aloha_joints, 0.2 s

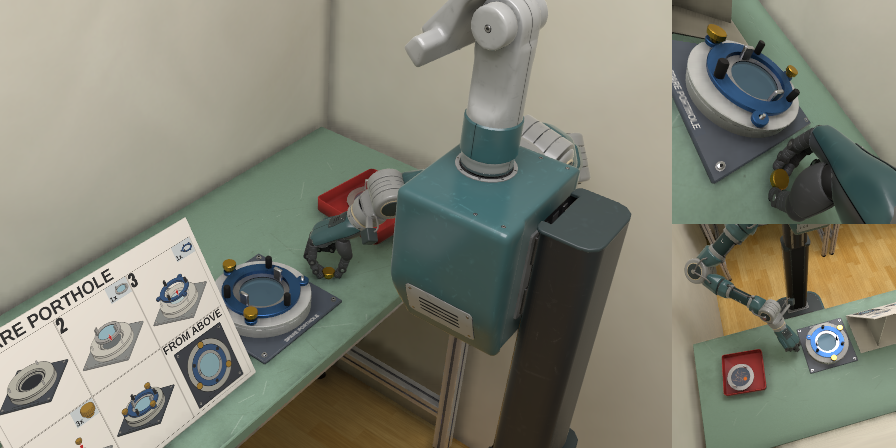R joints 15 60 -46 118 34 -47 27, 437 -177 16, 2 -1 -100, 88 47 1, 19, tips 15 27 125, 24 61 126, 7 62 126, -10 40 64, -21 40 58. Torso joints 791. Base. Camera -365 871 1112, 48 -64 -60, -78 -62 3
[0.268, 1.056, -0.807, 2.062, 0.596, -0.821, 0.467, 0.20, 0.015, 0.027, 0.125, 0.024, 0.061, 0.126, 0.007, 0.062, 0.126, -0.010, 0.040, 0.064, -0.021, 0.040, 0.058, 0.791, 0.000, 0.000, 0.000]

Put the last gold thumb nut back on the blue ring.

[0.284, 1.073, -0.802, 2.085, 0.626, -0.836, 0.459, 0.04, 0.016, 0.040, 0.122, 0.023, 0.053, 0.124, 0.006, 0.058, 0.124, -0.010, 0.040, 0.061, -0.021, 0.040, 0.056, 0.791, 0.000, 0.000, 0.000]
